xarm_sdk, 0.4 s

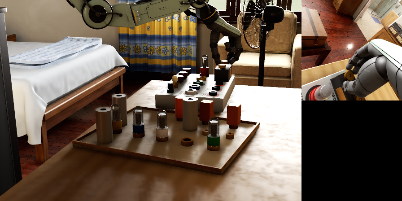R 681 356 113, 1 -1 -100, 78 62 0, 29, tips 20 32 149, 31 80 150, 8 80 149, -13 48 79. Camera 911 -1252 433, -29 91 -28, 95 30 -2
arm.set_servo_cartesian([680.9, 355.6, 113.4, 179.8, 0.8, 128.7])
arm.set_gripper_position(213)
arm.move_thumb(19.7, 32.2, 148.8)
arm.move_index(31.2, 80.1, 150.3)
arm.move_middle(8.4, 80.2, 149.3)
arm.move_ring(-13.4, 48.1, 79.0)

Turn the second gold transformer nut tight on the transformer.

arm.set_servo_cartesian([681.8, 355.0, 112.8, 179.8, -0.1, 158.1])
arm.set_gripper_position(210)
arm.move_thumb(19.8, 32.5, 148.6)
arm.move_index(31.2, 79.3, 149.8)
arm.move_middle(8.4, 80.3, 149.3)
arm.move_ring(-13.4, 48.0, 79.2)
